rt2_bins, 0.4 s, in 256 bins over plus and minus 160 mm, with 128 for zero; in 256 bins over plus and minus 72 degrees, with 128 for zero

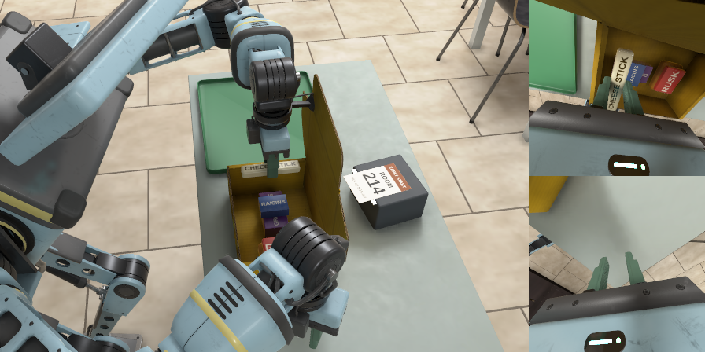R 583 -265 131, 1 0 -100, 96 -29 1, 30. L 508 94 121, -1 0 -100, 24 -97 0, 23. Base. Camera 565 -680 916, -6 68 -73, 100 9 0

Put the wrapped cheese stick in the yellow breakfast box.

0 128 128 128 128 128 128 184 144 53 128 128 128 128 208 128 128 128
